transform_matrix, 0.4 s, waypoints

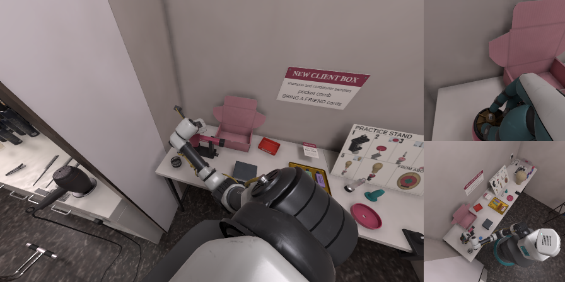R 550 -415 196, 60 -5 -80, -8 -100 0, 10, tips 16 29 124, 15 65 125, 6 43 74, -10 40 66, -22 39 59. Base. Head -45 47. Camera 47 -60 738, 48 -48 -73, -71 -71 0
matrix: 0.799 -0.084 0.596 0.550 -0.068 -0.996 -0.049 -0.415 0.598 -0.002 -0.802 0.196; gripper: 0.010; thumb: 0.016 0.029 0.124; index: 0.015 0.065 0.125; middle: 0.006 0.043 0.074; ring: -0.010 0.040 0.066; little: -0.022 0.039 0.059
base: 0.000 0.000 0.000
head: -0.788 0.817

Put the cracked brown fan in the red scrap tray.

matrix: 0.801 -0.084 0.593 0.550 -0.068 -0.996 -0.049 -0.416 0.595 -0.001 -0.804 0.194; gripper: 0.000; thumb: 0.015 0.035 0.125; index: 0.016 0.056 0.126; little: -0.021 0.039 0.059
head: -0.785 0.814
